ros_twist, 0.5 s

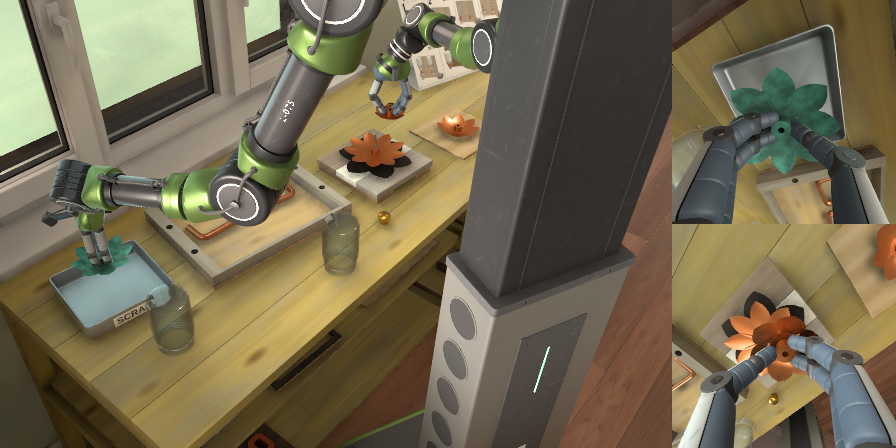R 678 -206 169, 0 -1 -100, -30 -95 1, 12, tips 0 -16 145, 12 13 146, -12 14 146. L 485 567 125, 0 0 -100, 99 -13 0, 11, tips 0 14 145, 12 -14 146, -12 -14 146. Base. Camera -629 580 1059, 69 -33 -64, -43 -90 1

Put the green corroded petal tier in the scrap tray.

right_twist: {linear: {x: 0.001, y: -0.002, z: 0.000}, angular: {x: 0.00, y: 0.00, z: 0.00}}
right_gripper: {position: 0.000}
right_thumb: {thumb_x: 0.000, thumb_y: 0.000, thumb_z: 0.000}
right_index: {index_x: 0.000, index_y: 0.000, index_z: 0.000}
right_middle: {middle_x: 0.000, middle_y: 0.000, middle_z: 0.000}
left_twist: {linear: {x: 0.008, y: -0.006, z: -0.135}, angular: {x: 0.01, y: 0.00, z: 0.56}}
left_gripper: {position: 0.000}
left_thumb: {thumb_x: 0.000, thumb_y: 0.000, thumb_z: 0.000}
left_index: {index_x: 0.000, index_y: 0.000, index_z: 0.000}
left_middle: {middle_x: 0.000, middle_y: 0.000, middle_z: 0.000}
cmd_vel: {linear: {x: 0.000, y: 0.001}, angular: {z: 0.001}}
